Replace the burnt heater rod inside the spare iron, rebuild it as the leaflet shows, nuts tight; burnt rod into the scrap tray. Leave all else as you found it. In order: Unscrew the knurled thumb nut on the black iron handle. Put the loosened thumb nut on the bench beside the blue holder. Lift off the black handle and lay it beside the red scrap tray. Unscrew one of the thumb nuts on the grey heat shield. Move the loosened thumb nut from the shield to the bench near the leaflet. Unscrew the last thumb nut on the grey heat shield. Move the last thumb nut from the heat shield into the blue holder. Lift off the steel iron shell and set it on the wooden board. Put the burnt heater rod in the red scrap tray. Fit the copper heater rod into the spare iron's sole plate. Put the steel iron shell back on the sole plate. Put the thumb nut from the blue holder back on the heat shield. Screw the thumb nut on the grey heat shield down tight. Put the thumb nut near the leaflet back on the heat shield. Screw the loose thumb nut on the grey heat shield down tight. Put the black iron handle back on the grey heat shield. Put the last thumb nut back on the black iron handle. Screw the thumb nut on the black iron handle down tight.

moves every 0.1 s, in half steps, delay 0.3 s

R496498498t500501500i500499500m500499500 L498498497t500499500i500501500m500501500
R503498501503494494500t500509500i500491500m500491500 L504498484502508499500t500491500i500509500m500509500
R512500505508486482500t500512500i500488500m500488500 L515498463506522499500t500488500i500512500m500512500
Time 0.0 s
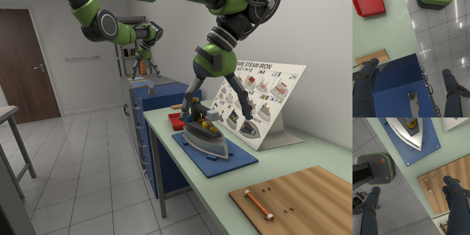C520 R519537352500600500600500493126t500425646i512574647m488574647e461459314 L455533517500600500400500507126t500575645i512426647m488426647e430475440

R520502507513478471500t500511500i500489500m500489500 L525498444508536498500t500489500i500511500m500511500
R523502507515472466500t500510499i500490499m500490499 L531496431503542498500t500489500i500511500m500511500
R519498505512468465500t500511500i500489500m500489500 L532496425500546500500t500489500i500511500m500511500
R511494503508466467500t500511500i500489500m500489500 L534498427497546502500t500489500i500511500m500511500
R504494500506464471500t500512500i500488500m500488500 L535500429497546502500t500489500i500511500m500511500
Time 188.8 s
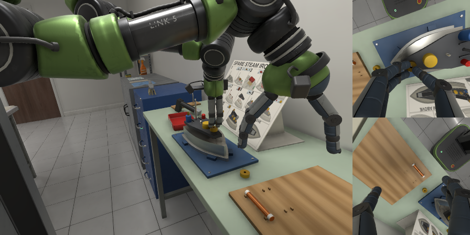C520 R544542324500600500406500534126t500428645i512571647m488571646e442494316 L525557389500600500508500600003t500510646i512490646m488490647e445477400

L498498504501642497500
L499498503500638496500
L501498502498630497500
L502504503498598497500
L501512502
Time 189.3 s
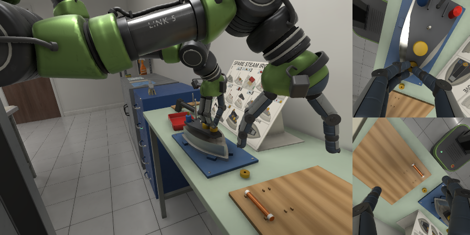C520 R544542324500600500406500534126t500428645i512571647m488571646e442494316 L524557389498600500586502551003t500510646i512490646m488490647e429487407

L498514501498498497500
L497510502499444498500
L496510500500402500500
L496510500501376502500t500501500
L496510500500362500500t500502500
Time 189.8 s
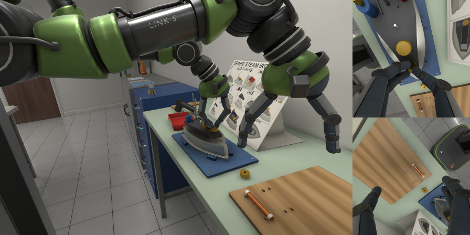C520 R544542324500600500406500534126t500428645i512571647m488571646e442494317 L525558389500600500600500494002t500509645i512490646m488490647e425489411

L497510502502356499500
L497508502502354499500
L497508502503354501500
L497504502503372501500t500501501m500499500
L495496503503414501500
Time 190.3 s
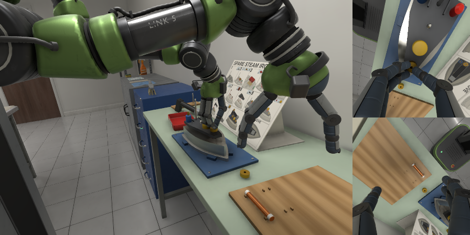C520 R544542324500600500406500534126t500428645i512571647m488571646e442494317 L525558389500600499573501568003t500510645i512491646m488491646e432485405

L495490503503472501500t500501502
L495490503501542502500
L495492503500594500500
L495494503500626500500t500499499
L495496503502638499500t500499499
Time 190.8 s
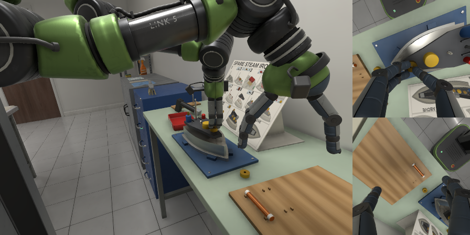C520 R544543324500600500406500534126t500428645i512571647m488571646e442494317 L525558389500600500508500600003t500511645i512490646m488490646e445477400

L497496502501642497500
L499498503501642497500
L499498503498636497500
L502498503498624497500
L502506503498586497500
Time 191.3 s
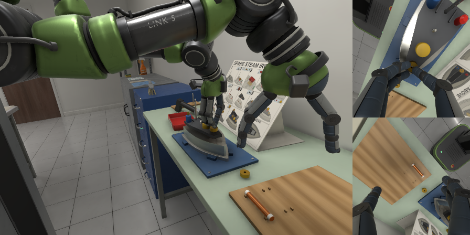C520 R544542324500600500406500534126t500428645i512571647m488571646e442494316 L524557389498600500578501563003t500511646i512490646m488490646e431486406

L499514503500540496500
L498514501499480498500
L496510500499430498500
L496508500500392500500
L496508500500372500500
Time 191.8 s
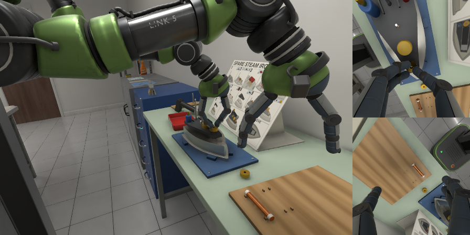C520 R544542324500600500406500534126t500428645i512571647m488571646e442494316 L525558389499600500600501493003t500511645i512490646m488490646e424489411

L497508502501360502500
L495508503501356502500t500501501
L495508503503354501500
L493508504503354501500
L493502504503382501500
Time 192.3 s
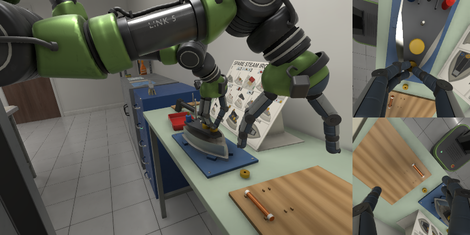C520 R544542324500600500406500534126t500428645i512571647m488571646e442494317 L525558389500600499582501557003t500510645i512490646m488490646e430486406

L491494505503426501500
L492490502501494502500
L492490502501560502500t500501501
L495492503500608500500
L495496503500632500500
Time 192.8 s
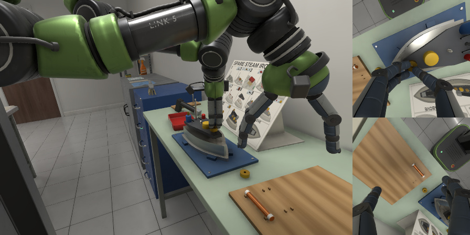C520 R544543324500600500406500534126t500428645i512571647m488571646e442494317 L525558389501600499508500600003t500511645i512490646m488490646e445477400

L497496502502640499500t500499499
L499498503501642497500
L499498503501640497500
L500498504500634496500
L502500503500614496500
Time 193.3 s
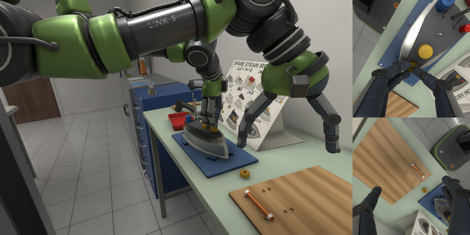C520 R544542324500600500406500534126t500428645i512571647m488571646e442494316 L524557389498600499568502573004t500511646i512490646m488490646e433485405

L501508502498574497500
L499514503498522497500
L498512501499462498500
L497508502500418500500
L496508500500386500500t500501501
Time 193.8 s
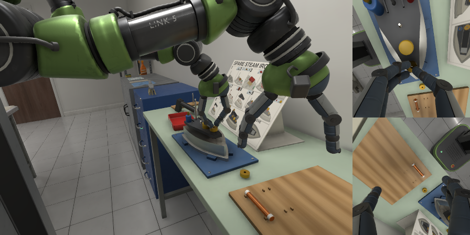C520 R544542324500600500406500534126t500428645i512571647m488571646e442494316 L525558389499600501600501495003t500510645i512490646m488490646e424489411

L496508500500368500500
L497508502500358500500m500500501
L497508502503354501500
L495508503503354501500t500502502i500500501
L495508503503358501500
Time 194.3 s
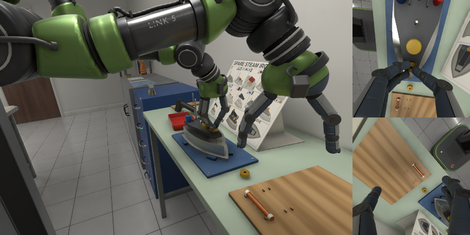C520 R544542324500600500406500534126t500428645i512571647m488571646e442494317 L525558389500600499590501545002t500510645i512491646m488490646e428487407

L493500504503396501500
L493492504503440501500i500499501
L493490504
L493492504501490502500t500502501
Lt500501500i500500499
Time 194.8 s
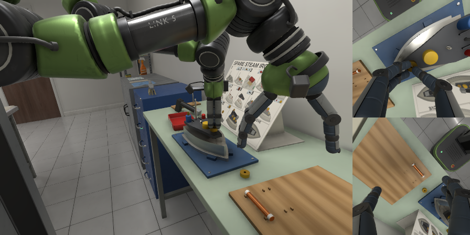C520 R544542324500600500406500534126t500428645i512571647m488571646e442494317 L525558389501600499514501599002t500510645i512491647m488490647e444478400

Lt500500499
Lt500499499
hold
L500498500500520500500
L498498501500564500500
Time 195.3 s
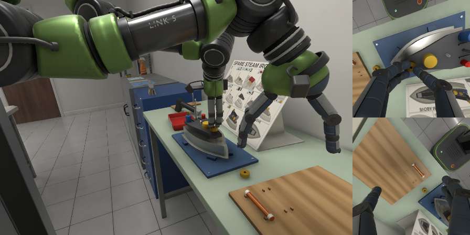C520 R544542324500600500406500534126t500428645i512571647m488571646e442494316 L525557389500600500503500600004t500512646i512491647m488490647e446477400

L496498500500606500500
L494498501500630500500
L495498503499640498500
L498498504499642498500
L499498503500640496500
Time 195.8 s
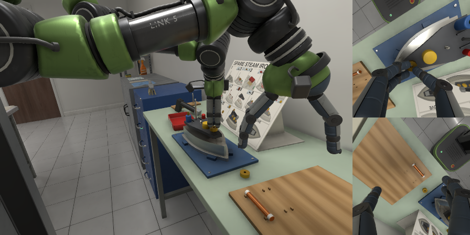C520 R544543324500600500406500534126t500428645i512571647m488571646e442494316 L525557389499600500530501595004t500511646i512491646m488490647e441480401

L501498502500634496500
L501500502500620496500
L501506502498582497500
L499514503498536497500
L498512501499474498500
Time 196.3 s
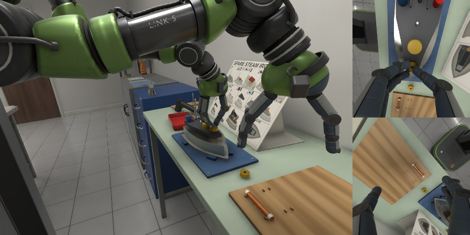C520 R544542324500600500406500534126t500428645i512571647m488571646e442494317 L524557389498600500596502526004t500511646i512490646m488490647e426488409

L497510502499426498500
L497510502500390500500
L497510502500370500500
L497510502500360500500m500500499
L497510502502356499500
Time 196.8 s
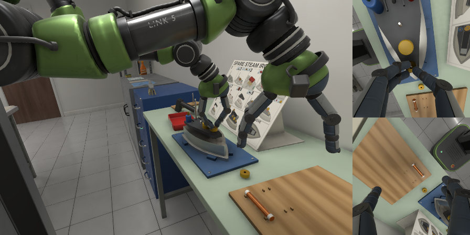C520 R544542324500600500406500534126t500428645i512571647m488571646e442494316 L525558389500600500600500508003t500511645i512490646m488490647e425489410

L496510500503354501500
L496508500503354501500
L494502501503386501500m500500501
L492492502
L492490502501502502500
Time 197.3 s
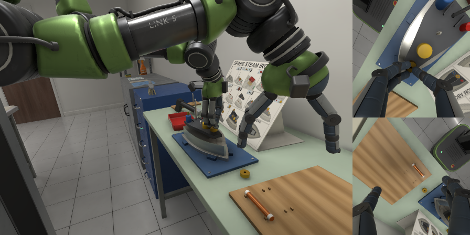C520 R544542324500600500406500534126t500428645i512571647m488571646e442494317 L525558389500600499551501586002t500510645i512491646m488490646e437483403

L492490502501566502500t500501501
L495492503500612500500
L495496503500634500500t500499500
L498496504500640500500t500499500
L499498503501642497500
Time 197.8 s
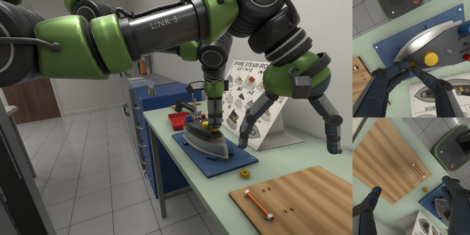C520 R544543324500600500406500534126t500428645i512571647m488571646e442494316 L525557389500600500519500598003t500511646i512491646m488490647e443479401

L499498503500638496500
L499498503500632496500
L500500504500610496500
L501508502498570497500
L501514502498516497500
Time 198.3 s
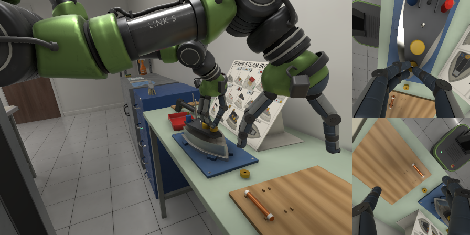C520 R544542324500600500406500534126t500428645i512571647m488571646e442494316 L524557389498600500592502539003t500511646i512491646m488490647e428488408

L498512501499458498500
L497510502500414500500t500501500
L496510500501384502500
L496510500500366500500t500502500
L497508502500358500500
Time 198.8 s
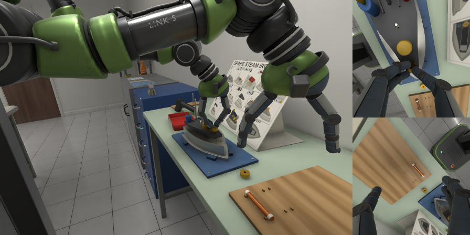C520 R544542324500600500406500534126t500428645i512571647m488571646e442494316 L525558389500600500600500499002t500509645i512491646m488490647e424489411

L497508502502354499500
L497508502503354501500t500501501
L497506502503360501500
L495498503503400501500t500501502i500499501
L495492503504450502500m500498501
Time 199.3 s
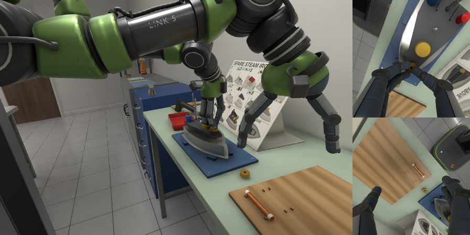C520 R544542324500600500406500534126t500428645i512571647m488571646e442494317 L525558389500600498563501578002t500511645i512491646m488491646e434484404

L495490503501524502500m500499500
L495492503501582502500
L495494503500622500500i500501500
L495494503501638497500t500499499
L495496503501644497500
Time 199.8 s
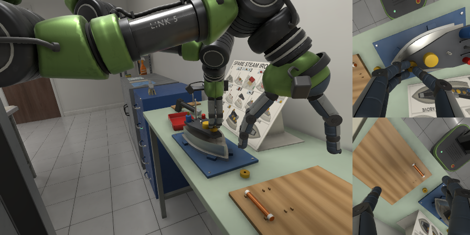C520 R544543324500600500406500534126t500428645i512571647m488571646e442494317 L525558389500600500511500599004t500511646i512490647m488490647e445477400

L499498503501638497500
L502506503501600497500
L502514503500548496500
L499514503499474498500
L496510500499414498500
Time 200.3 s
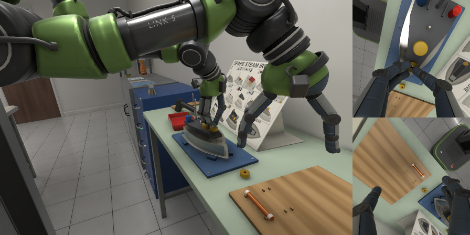C520 R544542324500600500406500534126t500428645i512571647m488571646e442494316 L524557389498600500586502551003t500511646i512491647m488490647e429487407

L496508500500374500500
L496508500500358500500i500499500
L497508502503354501500
L497506502503360501500t500501501
L495498503503398501500
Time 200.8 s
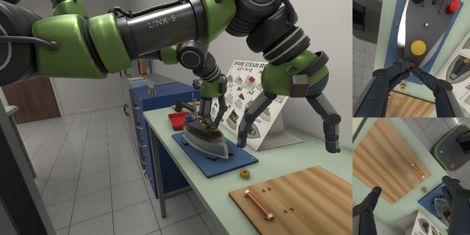C520 R544542324500600500406500534126t500428645i512571647m488571646e442494317 L525558389500600499578501563002t500510645i512491646m488490646e431486406

L492490502503442501500
L492490502501476502500
hold
hold
L497496502t500499500
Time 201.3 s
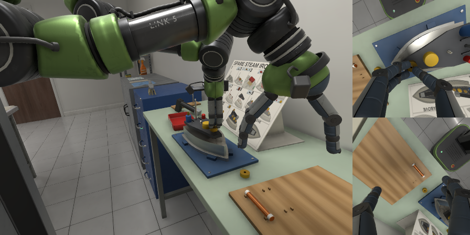C520 R544543324500600500406500534126t500428645i512571647m488571646e442494317 L525558389500600500507500600003t500511645i512491646m488490646e446477400

hold
hold
L499498503500546500500t500504499i500496500m500496500
L498498501500592500500t500513499i500487500m500488500
L495496503500628500500t500514500i500486500m500486500
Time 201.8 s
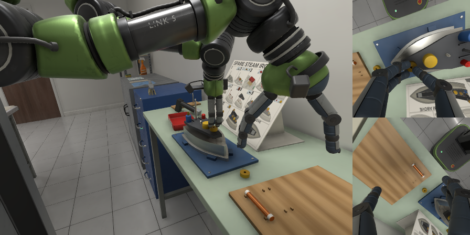C520 R544542324500600500406500534126t500428645i512571647m488571646e442494316 L525557389500600500503500600003t500511646i512490646m488490646e446477400

L493496504501640497500t500511500
L494496506501642497500
L499496505501636497500
L500496504500598496500i500499500
L502498503500554496500
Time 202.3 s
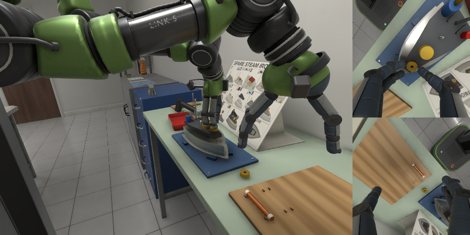C520 R544542324500600500406500534126t500428645i512571647m488571646e442494316 L525557389499600499559501581028t500524645i512478646m488478646e435484404

L502508503
L503518501
L501524502
L500520500
L498512501
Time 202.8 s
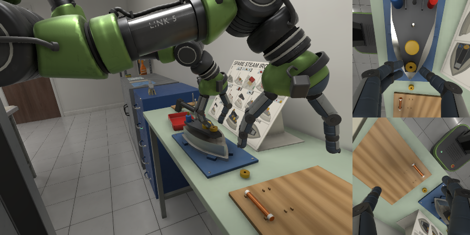C520 R544542324500600500406500534126t500428645i512571647m488571646e442494317 L525557390500600500595500530033t500526645i512476647m488476646e426488409

hold
hold
hold
Lt500496500i500504500m500504500
Li500505500m500505500
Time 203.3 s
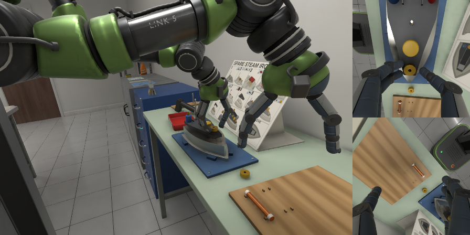C520 R544542324500600500406500534126t500428645i512571647m488571646e442494316 L525560390500600500595500530033t500526645i512476647m488476646e427488409

Lt500496500
Lt500496500i500505500m500505500
Lt500496500i500505500m500505500
Lt500496500i500505500m500502500
Lt500496500i500505500m500499500
Lt500499499i500501499m500503499
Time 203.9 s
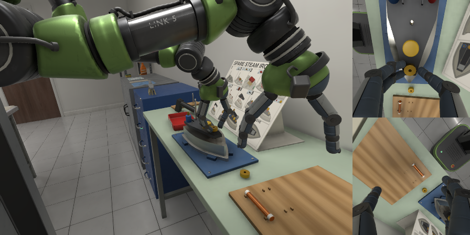C520 R544542324500600500406500534126t500428645i512571647m488571646e442494316 L525561390500600500595500530023t500521645i512481647m488480647e427488409

Lt500494498i500504498m500507498
Li500505498m500508498
L498498501500496500500t500493498i500506498m500508498
L498498501500470500500t500493497i500506498m500508497
L498498501500440500500
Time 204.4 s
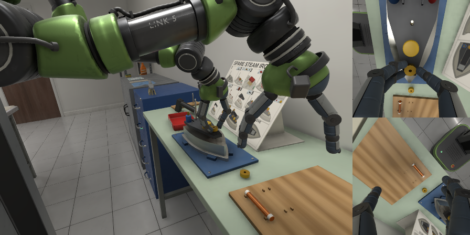C520 R544542324500600500406500534126t500428645i512571647m488571646e442494316 L525561390500600500595500530018t500518645i512484646m488482647e427488409

L497498502500416500500
L498498504500406500500
L498496504502402499500t500492497i500506498
L498494504502408499500t500491497i500507498m500509497
L498492504502434499500t500490497m500511497
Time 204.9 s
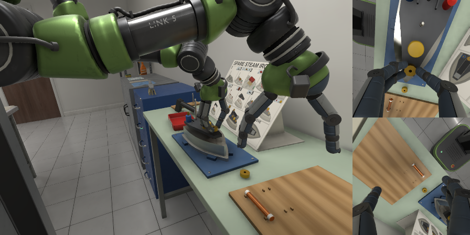C520 R544542324500600500406500534126t500428645i512571647m488571646e442494316 L525561390500600500584501554016t500517644i512485646m488483646e430486407

L499492503t500490496i500508497m500511496
hold
L498496501500496500500i500509497m500512496
hold
hold
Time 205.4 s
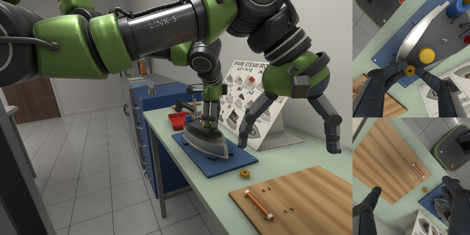C520 R544542324500600500406500534126t500428645i512571647m488571646e442494316 L525560390500600500543500590016t500516644i512485646m488482647e438482402

hold
L499490503
L499484503
L498476504
L496474498500502500500
